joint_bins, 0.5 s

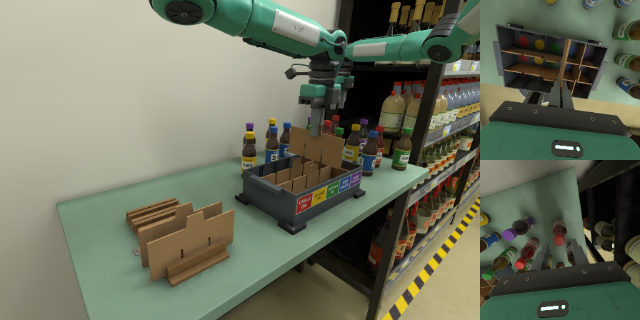R joints 50 38 -31 46 48 -88 -8, 695 -559 192, 1 0 -100, 0 -100 0, 44. L joints 69 -2 -100 86 -111 80 -84, 456 -147 187, 0 0 -100, 8 -100 0, 2. Torso joints 858. Base. Camera 7 407 353, 77 -53 -35, -56 -83 2

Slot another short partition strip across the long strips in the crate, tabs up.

128 128 128 128 128 128 128 102 112 122 115 103 118 110 119 0 128 128 128 128
